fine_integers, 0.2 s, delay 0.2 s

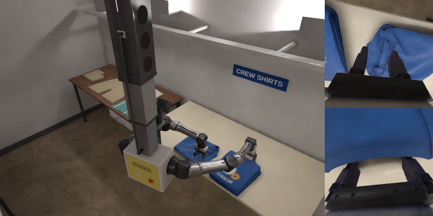R 648 -547 20, 6 -2 -100, 28 96 0, 94. L 402 -220 114, 0 0 -100, 28 96 0, 46. Base. Camera -914 -742 1529, 70 46 -55, 51 -86 -7
64770,-54683,2000,4285,30504,-157,9400,40185,-22025,11403,4424,31056,3,4597,0,0,0

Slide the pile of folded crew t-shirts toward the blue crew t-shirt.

62647,-54005,1912,4352,30947,-13,9400,40117,-22026,11378,4425,31061,4,4597,7,-2,3
